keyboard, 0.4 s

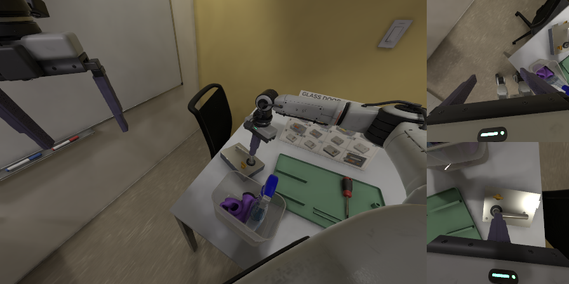R 181 485 451, 0 100 0, -56 0 83, 0. L -265 190 233, 0 100 0, 92 0 39, 128. Base. Head -23 43. Camera 597, 0 68 73, 100 0 0

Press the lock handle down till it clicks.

R> d3 f10 s4
